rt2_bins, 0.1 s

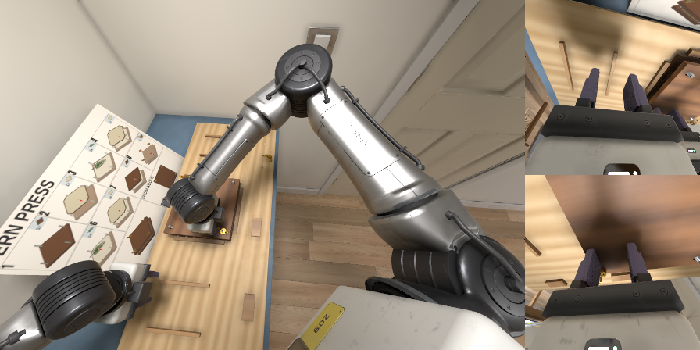R 402 -11 83, -1 0 -100, 72 -70 0, 44. L 362 193 113, 0 0 -100, 71 -71 0, 40. Base. Camera 209 -42 603, 36 -31 -88, -65 -76 0

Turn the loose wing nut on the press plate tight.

0 126 120 128 128 128 128 136 128 128 128 128 128 128 146 128 128 128
